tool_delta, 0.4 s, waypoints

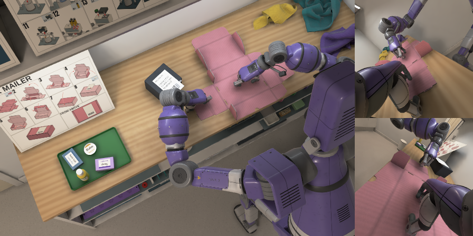R 318 1368 694, 1 100 1, -95 2 -30, 29, tips 16 17 107, 16 78 106, 6 44 74, -10 40 66. L 103 1360 580, 8 100 4, -88 9 -46, 30, tips 16 -16 107, 16 -78 108, 6 -44 74, -10 -41 66. Base. Camera 1367, 1 93 36, 100 -1 0

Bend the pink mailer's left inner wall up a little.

R501499513501501499501t499499501i499501503m500500500r500500500 L499500504500500500499t500500500i500500500m500500500r500500500 B500500500
